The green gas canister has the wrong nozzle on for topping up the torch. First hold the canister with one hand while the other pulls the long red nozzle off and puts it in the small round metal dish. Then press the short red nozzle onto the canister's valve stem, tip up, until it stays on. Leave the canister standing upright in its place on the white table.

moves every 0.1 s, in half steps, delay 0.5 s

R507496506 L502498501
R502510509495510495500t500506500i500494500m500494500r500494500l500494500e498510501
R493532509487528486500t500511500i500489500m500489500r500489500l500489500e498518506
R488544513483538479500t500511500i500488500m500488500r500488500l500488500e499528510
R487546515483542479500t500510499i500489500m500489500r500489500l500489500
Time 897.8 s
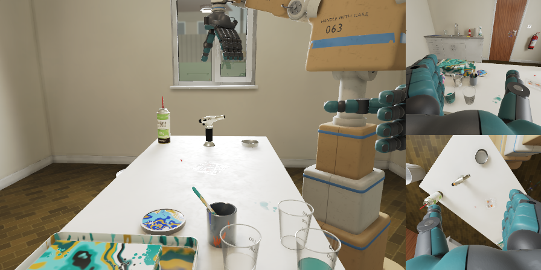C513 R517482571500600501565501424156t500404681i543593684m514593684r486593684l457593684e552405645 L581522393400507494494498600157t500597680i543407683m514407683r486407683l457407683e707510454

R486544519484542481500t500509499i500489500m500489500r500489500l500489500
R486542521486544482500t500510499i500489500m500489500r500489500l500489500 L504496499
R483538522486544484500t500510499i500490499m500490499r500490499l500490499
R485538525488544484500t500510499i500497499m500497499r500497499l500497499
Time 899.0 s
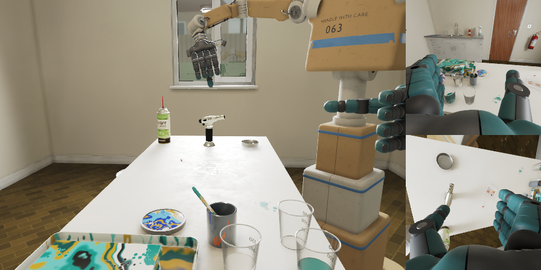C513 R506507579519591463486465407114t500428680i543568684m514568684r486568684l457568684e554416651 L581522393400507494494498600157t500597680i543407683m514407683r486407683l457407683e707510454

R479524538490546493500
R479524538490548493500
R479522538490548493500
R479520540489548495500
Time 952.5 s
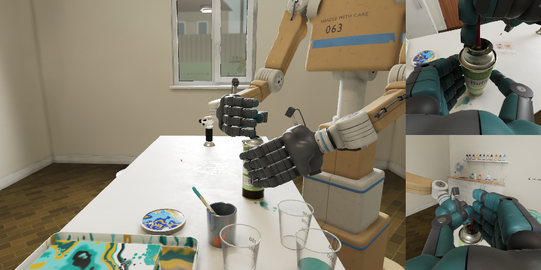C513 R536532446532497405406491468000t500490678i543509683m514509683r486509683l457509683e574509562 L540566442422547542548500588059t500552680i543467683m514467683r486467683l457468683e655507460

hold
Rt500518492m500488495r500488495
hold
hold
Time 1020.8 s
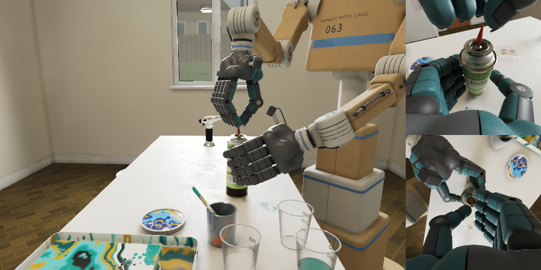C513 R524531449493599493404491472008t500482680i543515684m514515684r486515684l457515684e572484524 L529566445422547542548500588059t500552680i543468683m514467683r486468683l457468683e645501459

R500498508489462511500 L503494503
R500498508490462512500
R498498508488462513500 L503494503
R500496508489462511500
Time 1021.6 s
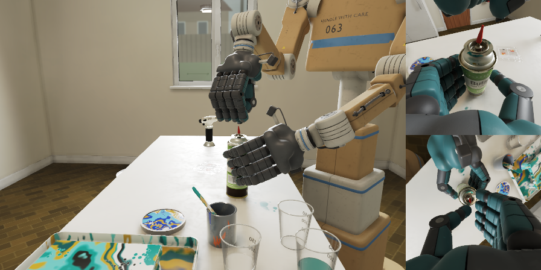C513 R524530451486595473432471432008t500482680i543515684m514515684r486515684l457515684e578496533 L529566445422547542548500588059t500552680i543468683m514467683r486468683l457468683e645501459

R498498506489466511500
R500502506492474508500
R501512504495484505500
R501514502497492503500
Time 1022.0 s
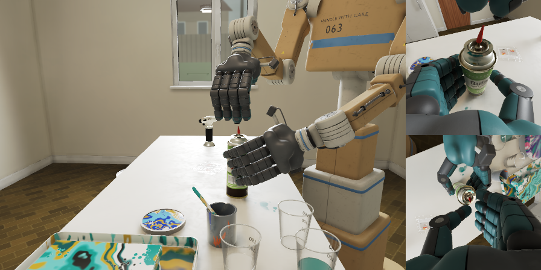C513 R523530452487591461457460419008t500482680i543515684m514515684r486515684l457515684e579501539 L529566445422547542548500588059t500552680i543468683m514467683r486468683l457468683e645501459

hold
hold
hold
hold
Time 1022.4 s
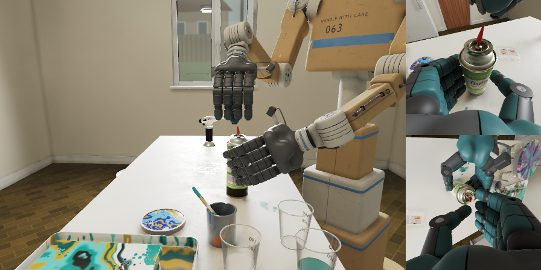C513 R523530453491587452483451415008t500482680i543515684m514515684r486515684l457515684e578504545 L529566445422547542548500588059t500552680i543468683m514467683r486468683l457468683e644500459

hold
hold
hold
R501498502t500494500i500505500m500505500r500505500l500505500
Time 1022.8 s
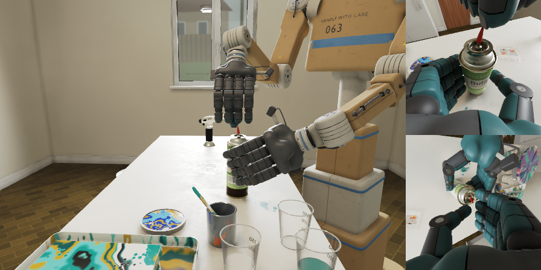C513 R522532453492586450486450415008t500482680i543515684m514515684r486515684l457515684e578505546 L529566445422547542548500588059t500552680i543468683m514467683r486468683l457468683e644500459

R502498507498500499500t500489500i500511500m500511500r500511500l500511500
R501498511496500501500
R502498515493500502500
R502498517491500502500
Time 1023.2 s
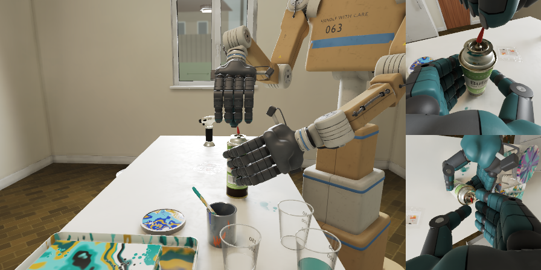C513 R522532453492586450486450415008t500482680i543515684m514515684r486515684l457515684e578505546 L529566445422547542548500588059t500552680i543468683m514467683r486468683l457468683e644500459

R502498517491500502500
R500500516494500500500
R500500515494500500500
R501502513494500500500
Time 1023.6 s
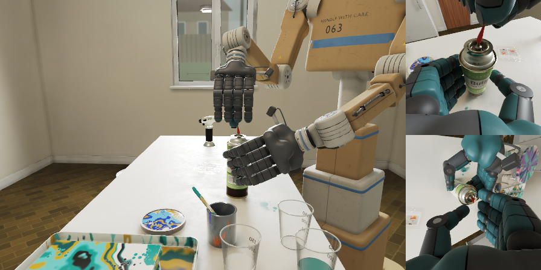C513 R522532454491586449486448415022t500475680i543523684m514523684r486523684l457523684e579506548 L529566445422547542548500588059t500552680i543468683m514467683r486468683l457468683e644500459

R502502509
R503504505
R502504501
R502504501
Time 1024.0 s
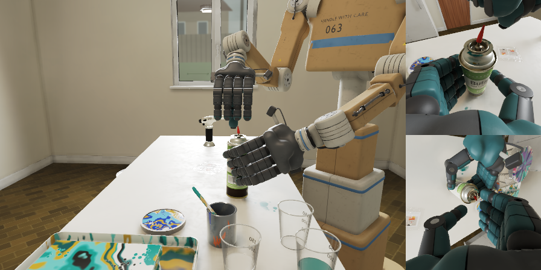C513 R522532457491582444487443419029t500471680i543526684m514526684r486526684l457526684e580508553 L529566445422547542548500588059t500552680i543468683m514467683r486468683l457468683e644500459

R504502501
R504502501
hold
hold
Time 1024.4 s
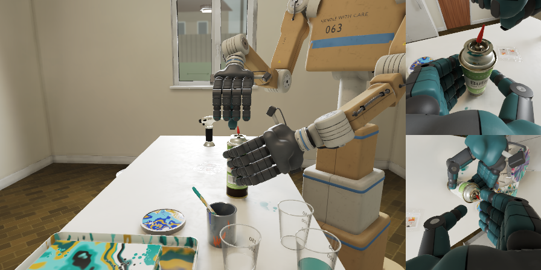C513 R522534459491581442487441420029t500471680i543526684m514526684r486526684l457526684e581510555 L529566445422547542548500588059t500552680i543468683m514467683r486468683l457468683e644500459

hold
hold
R502498501
R504500499
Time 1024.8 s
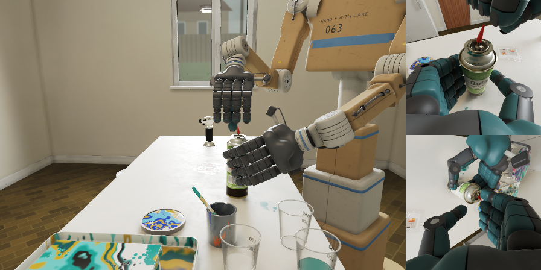C513 R522535459491581442487441420029t500471680i543526684m514526684r486526684l457526684e581510556 L529566445422547542548500588059t500552680i543468683m514467683r486468683l457468683e644500459

R505502497
R504502499
R504500499
R504500499
R502500499
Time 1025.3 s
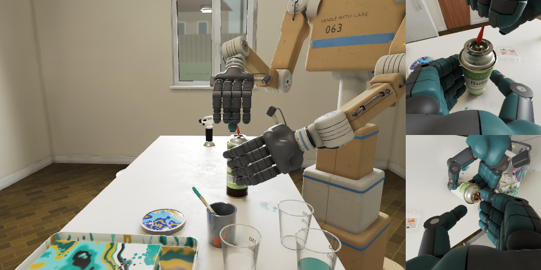C513 R522535459491581442487441420029t500471680i543526684m514526684r486526684l457526684e581510556 L529566445422547542548500588059t500552680i543468683m514467683r486468683l457468683e644500459

R502500501
R502498501
hold
R502498501
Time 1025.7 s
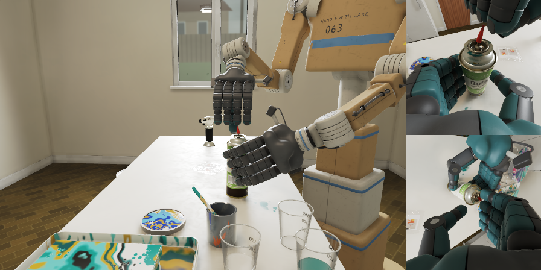C513 R522536458491581442487441420029t500471680i543526684m514526684r486526684l457526684e582510555 L529566445422547542548500588059t500552680i543468683m514467683r486468683l457468683e644500459

hold
hold
hold
hold
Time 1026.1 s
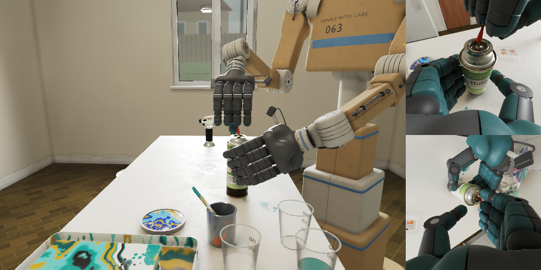C513 R522537458491581442487441420029t500471680i543526684m514526684r486526684l457526684e582510555 L529566445422547542548500588059t500552680i543468683m514467683r486468683l457468683e644500459

hold
R504498499m500500499
hold
R503496497
R503496497
hold
R502498499
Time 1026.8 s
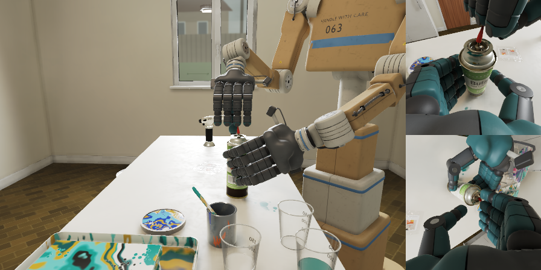C513 R522537458491581442487441420029t500471680i543526684m514526684r486526684l457526684e582510555 L529566445422547542548500588059t500552680i543468683m514467683r486468683l457468683e644500459

hold
hold
hold
hold
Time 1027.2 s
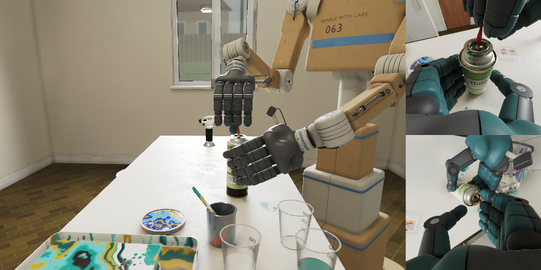C513 R523537457491581442487441420029t500471680i543526684m514526684r486526684l457526684e582510554 L529566445422547542548500588059t500552680i543468683m514467683r486468683l457468683e644500459

hold
R504498499
hold
R502498499
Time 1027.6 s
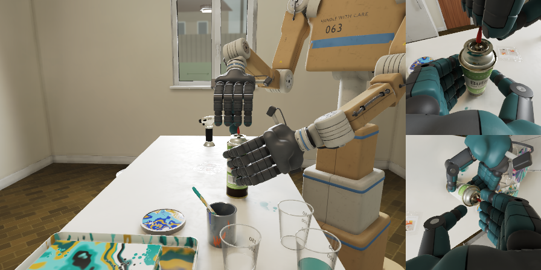C513 R523537457491581442487441420029t500471680i543526684m514526684r486526684l457526684e582510554 L529566445422547542548500588059t500552680i543468683m514467683r486468683l457468683e644500459

R502498499
R502500499
R502500499
hold
hold
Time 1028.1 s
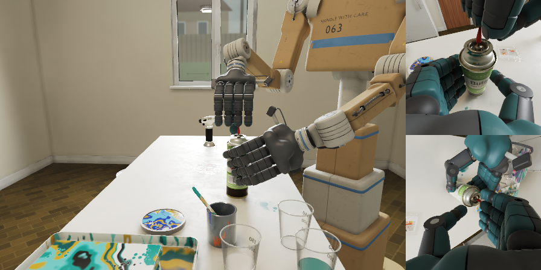C513 R523537456491581442487441420029t500471680i543526684m514526684r486526684l457526684e582510554 L529566445422547542548500588059t500552680i543468683m514467683r486468683l457468683e644500459

hold
hold
hold
R503500503
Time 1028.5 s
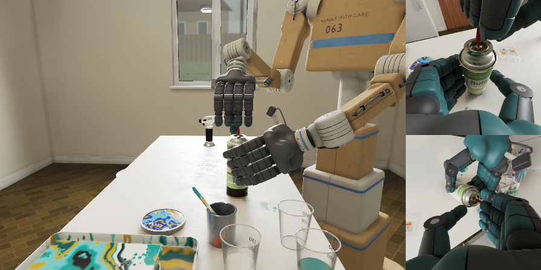C513 R523537456491581442487441420030t500471680i543527684m514527684r486527684l457527684e582510554 L529566445422547542548500588059t500552680i543468683m514467683r486468683l457468683e644500459

R503502503
hold
R501502502m500499499
R501504502
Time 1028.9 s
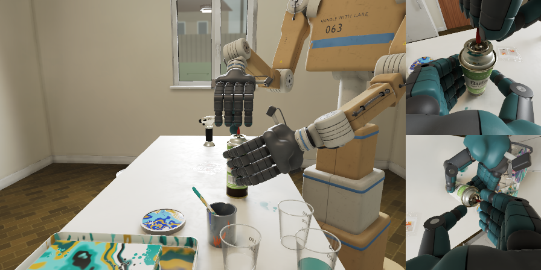C513 R523537456491581442487441420030t500471680i543527684m514527684r486527684l457527684e582510553 L529566445422547542548500588059t500552680i543468683m514467683r486468683l457468683e644500459

hold
R503504503
R503504503
Rm500498499
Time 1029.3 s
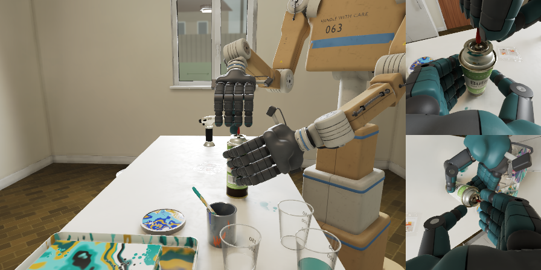C513 R523537456491581442487441420030t500471680i543527684m514527684r486527684l457527684e583510554 L529566445422547542548500588059t500552680i543468683m514467683r486468683l457468683e644500459

R501504502
hold
hold
hold
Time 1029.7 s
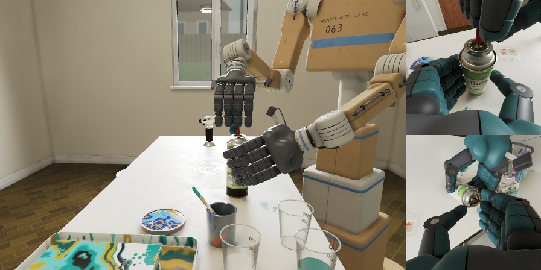C513 R523538456491580441487441421030t500471680i543527684m514527684r486527684l457527684e583510554 L529566445422547542548500588059t500552680i543468683m514467683r486468683l457468683e644500459

R501498504
R498496508m500497499
R498496508
R498496508
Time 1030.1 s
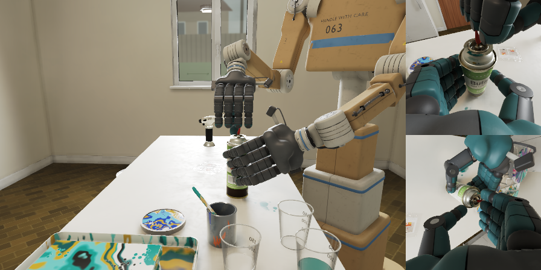C513 R523538456491581442487441420030t500471680i543527684m514527684r486527684l457527684e583510554 L529566445422547542548500588059t500552680i543468683m514467683r486468683l457468683e644500459

hold
hold
hold
hold
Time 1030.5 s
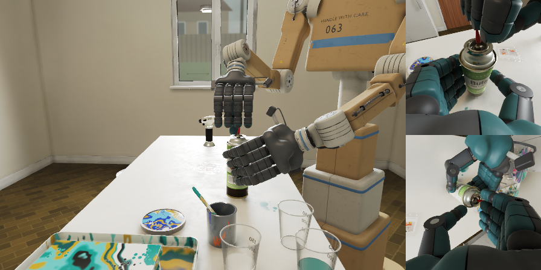C513 R523538457491581442487441420030t500471680i543527684m514527684r486527684l457527684e582510554 L529566445422547542548500588059t500552680i543468683m514467683r486468683l457468683e644500459

Rm500497498
hold
hold
R501498502499498502500
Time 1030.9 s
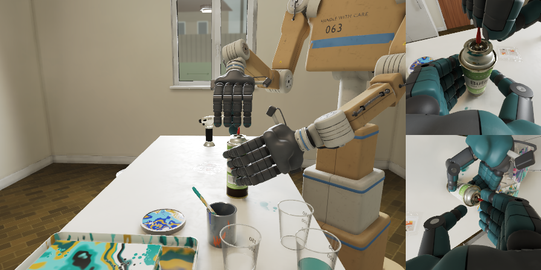C513 R522538457491581442487441420030t500471680i543527684m514527684r486527684l457527684e582510555 L529566445422547542548500588059t500552680i543468683m514467683r486468683l457468683e644500459

R499498502501498504500m500497498
R499498502502496507500
R500496500502496509500
R500496500501494511500
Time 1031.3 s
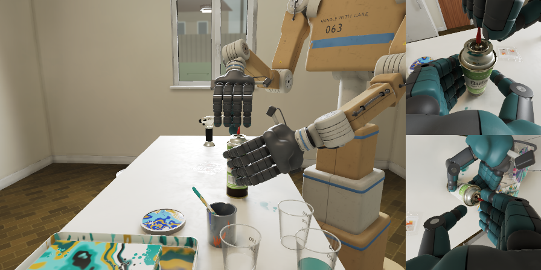C513 R522538457491581442487441420030t500471680i543527684m514527684r486527684l457527684e582510555 L529566445422547542548500588059t500552680i543468683m514467683r486468683l457468683e644500459

R500496500501494511500m500496498
R500494500501494511500
R502494501501494511500m500497499
R502494501501494511500m500499500
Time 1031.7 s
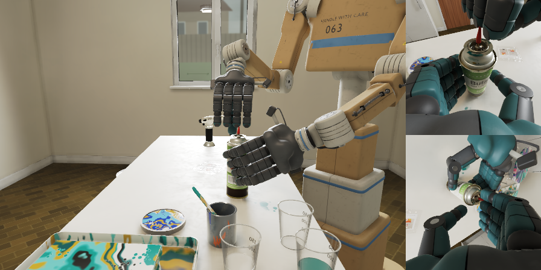C513 R522538457489581442491441420030t500471680i543527683m514527683r486527683l457527683e582510555 L529566445422547542548500588059t500552680i543468683m514467683r486468683l457468683e644500459

R502494501501494511500m500501500
hold
R502496501499498504500
L503494503
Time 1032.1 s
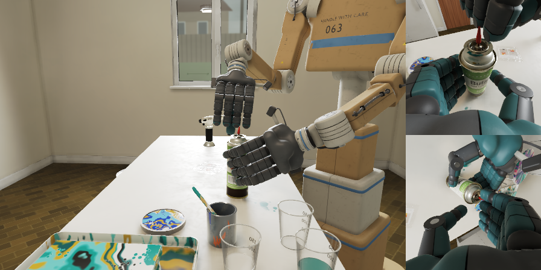C513 R521538457486580442499441419029t500471680i543526683m514526683r486526683l457526683e584511554 L529566445422547542548500588059t500552680i543468683m514467683r486468683l457468683e644500459

hold
hold
hold
hold
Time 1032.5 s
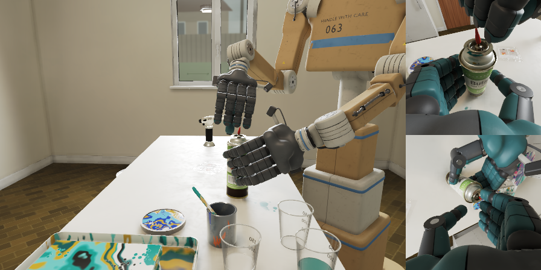C513 R521537457483580442505442419029t500471680i543526684m514526684r486526684l457526684e586511554 L529566445422547542548500588059t500552680i543468683m514467683r486468683l457468683e644500459

R501488502
R501482502
R500480500502496501500
R501482498504492499500
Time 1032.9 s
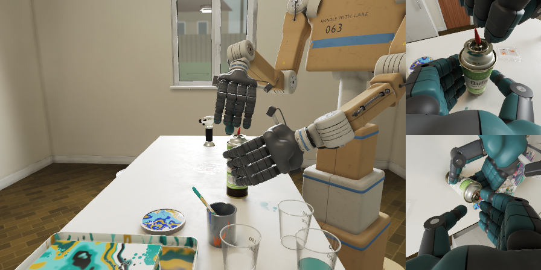C513 R521537457483579442506442419029t500471680i543526684m514526684r486526684l457526684e586511554 L529566445422547542548500588059t500552680i543468683m514467683r486468683l457468683e644500459

R501486496509488498500
R500490492511482497500
R501492490514478495500
R501492490516478496500
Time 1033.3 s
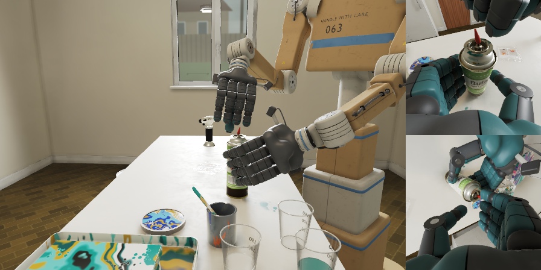C513 R521535457483579442506442419029t500471680i543526684m514526684r486526684l457526684e586511554 L529566445422547542548500588059t500552680i543468683m514467683r486468683l457468683e644500459

R501492490516478496500
R501490490514476495500
R501490490514476495500
R501492490514478495500
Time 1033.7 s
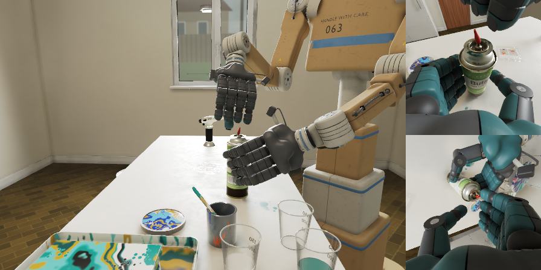C513 R521533455490584446514447416029t500471680i543526684m514526684r486526684l457526684e580508551 L529566445422547542548500588059t500552680i543468683m514467683r486468683l457468683e644500459

R501492488514478495500
R503492488514478495500
R503490490513480497500
R500492492513482497500
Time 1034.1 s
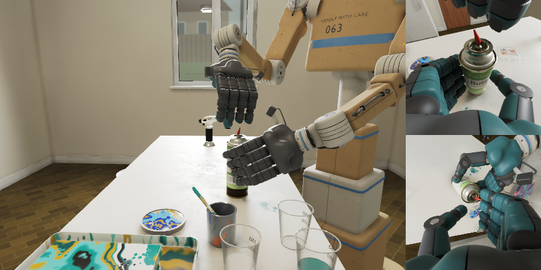C513 R520532453502589455527457414029t500471680i543526684m514526684r486526684l457526684e571500545 L529566445422547542548500588059t500552680i543468683m514467683r486468683l457468683e644500459

R502500494509486498500
R502506499504492499500
R503506503
hold
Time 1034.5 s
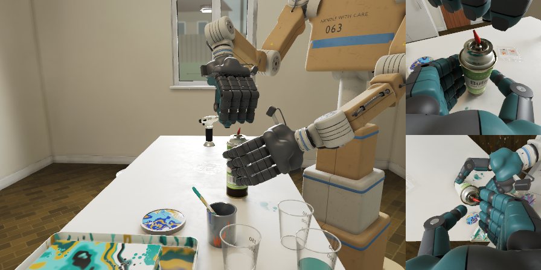C513 R520532450511593466540465416029t500471680i543526684m514526684r486526684l457526684e564491538 L529566445422547542548500588059t500552680i543468683m514467683r486468683l457468683e644500459

hold
R504496501
hold
hold
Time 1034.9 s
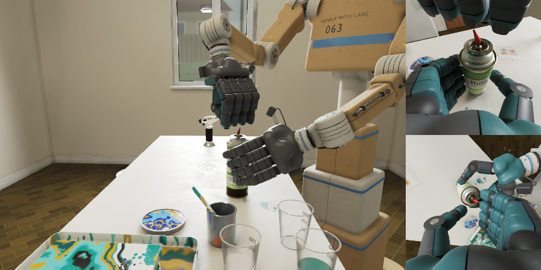C513 R520533449515595473547469418029t500471680i543526684m514526684r486526684l457526684e561484533 L529566445422547542548500588059t500552680i543468683m514467683r486468683l457468683e644500459

hold
R502498501
R501500498
R499500498
R500500500
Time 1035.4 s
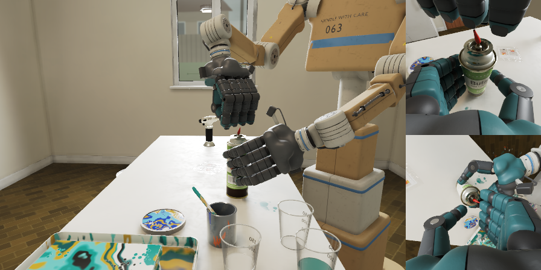C513 R520533449515595473547469418029t500471680i543526684m514526684r486526684l457526684e561484533 L529566445422547542548500588059t500552680i543468683m514467683r486468683l457468683e645500459

R501500502
R503500505
hold
hold
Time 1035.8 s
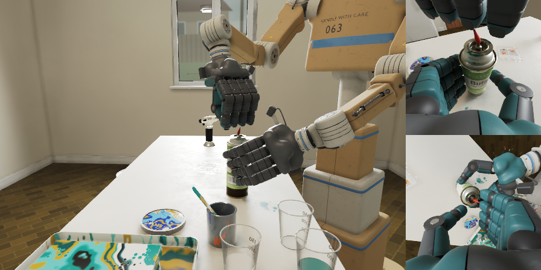C513 R520533448515595473547469417029t500471680i543526684m514526684r486526684l457526684e561484532 L529566445422547542548500588059t500552680i543468683m514467683r486468683l457468683e644500459

hold
hold
hold
hold
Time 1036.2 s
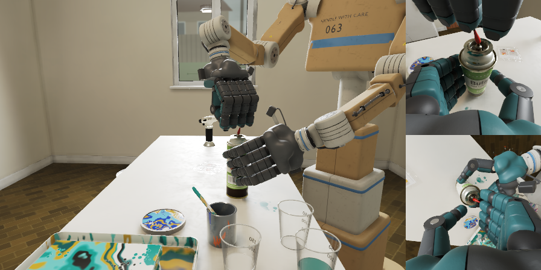C513 R520534448515595473547469418029t500471680i543526684m514526684r486526684l457526684e561483532 L529566445422547542548500588059t500552680i543468683m514467683r486468683l457468683e644500459

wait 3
R501498504
R500500506
R502500507
R503500505
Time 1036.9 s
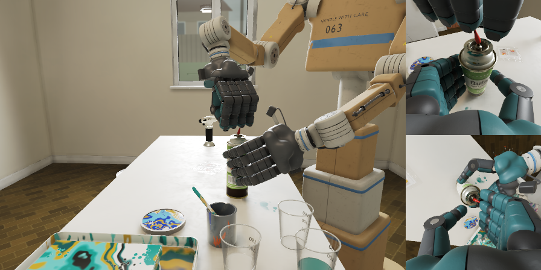C513 R520534448515595473547469417029t500471680i543526684m514526684r486526684l457526684e561483532 L529566445422547542548500588059t500552680i543468683m514467683r486468683l457468683e644500459

R503500505
R503500505
hold
hold
L505494504
